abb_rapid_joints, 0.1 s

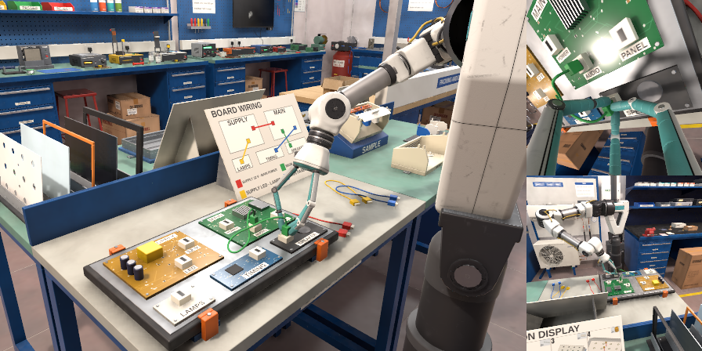R joints 68 81 -103 120 -90 39 16, 346 -202 920, 13 46 -88, -95 -18 -24, 6, tips 0 -13 197, -1 0 192, -11 9 198. Torso joints 481. Base. Camera 58 574 1377, 39 -85 -37, -91 -42 2
MoveAbsJ [68.4,81.2,-103.3,119.6,-89.8,39.0,16.1], vmax, fine, tool0;
g_MoveTo 6.1;
Set_thumb [0.0,-12.8,197.3];
Set_index [-1.2,0.4,192.4];
Set_middle [-11.3,8.8,198.2];
Set_torso [481.4];
Set_base [0.0,0.0,0.0];

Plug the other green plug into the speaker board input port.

MoveAbsJ [69.1,79.7,-103.1,119.9,-92.5,41.2,20.0], vmax, fine, tool0;
g_MoveTo 9.9;
Set_thumb [0.0,0.6,192.3];
Set_index [-10.9,-6.0,188.1];
Set_middle [5.8,-3.6,190.2];
Set_base [0.1,0.1,0.0];
